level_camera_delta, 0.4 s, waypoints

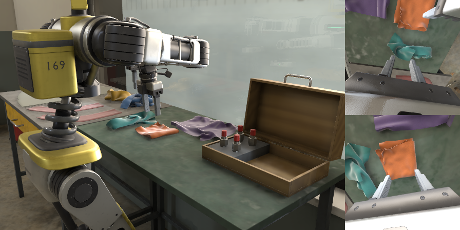R -85 346 1252, 7 100 5, 62 -1 -78, 64. L -141 276 1407, 0 100 0, -83 0 -56, 40. Base. Camera 1207, 0 28 96, 100 1 0

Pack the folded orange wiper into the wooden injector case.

R509564521495501509500 L500500500 B500500500
